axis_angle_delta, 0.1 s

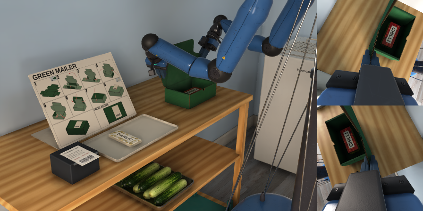R 570 -145 154, 16 57 -81, 97 -24 2, 6. L 568 158 154, 17 -57 -80, -96 -26 -2, 6. Base. Camera -524 1486 731, 59 -70 -39, -77 -64 0

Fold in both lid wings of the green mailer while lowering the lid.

right position: -1.9 0.8 -0.5; rotation: 0.03 -0.12 -0.99 18.8; gripper: 0.0
left position: -1.8 -0.8 -0.3; rotation: -0.03 -0.09 1.00 18.6; gripper: 0.0
base: 0.0 0.0 0.0
